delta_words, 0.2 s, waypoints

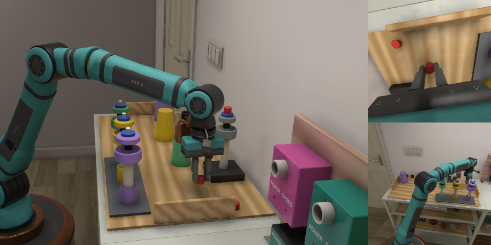R 67 533 1054, 0 100 0, -96 0 -30, 23. Base. Camera 1436, 1 33 94, 100 -4 0

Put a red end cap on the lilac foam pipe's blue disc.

R left 29 up 62 near 6 cw 1 close 8 B500500500
